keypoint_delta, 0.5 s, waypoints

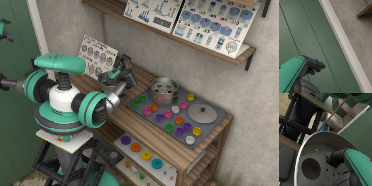R -188 1132 1487, -9 100 -3, -81 -9 -58, 44, tips 15 19 123, 24 80 125, 7 75 124, -10 43 56, -22 42 51. L -770 670 1413, 9 62 78, 20 75 -63, 96, tips 15 12 123, 21 -106 124, 4 -106 125, -13 -107 122, -28 -104 102. Base. Camera 2052, 0 63 78, 100 0 0

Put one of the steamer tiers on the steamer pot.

R495506515488498491506500520t502526494i500483498m499487496r500500500l501499501 L500500500 B500500500
